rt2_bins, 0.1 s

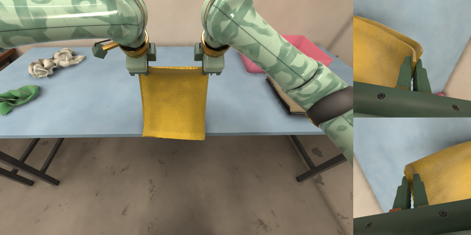R 605 -94 224, 54 -1 -84, -84 -2 -54, 6. L 604 100 223, 53 1 -85, 85 1 53, 5. Base. Head 0 50. Camera 178 0 486, 64 0 -77, 0 -100 0

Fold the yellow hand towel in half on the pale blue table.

0 128 128 128 127 117 128 242 128 128 128 127 115 128 255 128 128 128 128 128
